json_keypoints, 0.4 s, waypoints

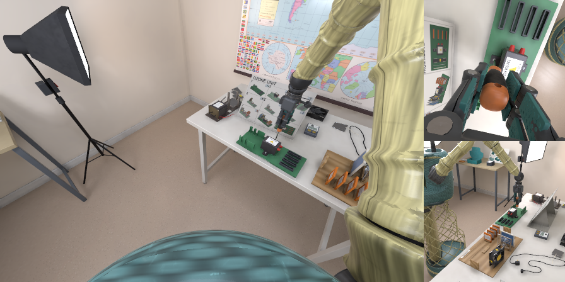R 769 -415 203, 1 0 -100, -69 72 -1, 31. Camera 131 -5 730, 70 -4 -72, -5 -100 0
{"arm": {"points": [767.1, -415.7, 323.3, 786.4, -433.9, 203.6, 751.1, -396.9, 203.2]}}

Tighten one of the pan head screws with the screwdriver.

{"arm": {"points": [769.7, -415.5, 323.1, 790.8, -413.8, 203.2, 749.1, -415.5, 203.1]}}
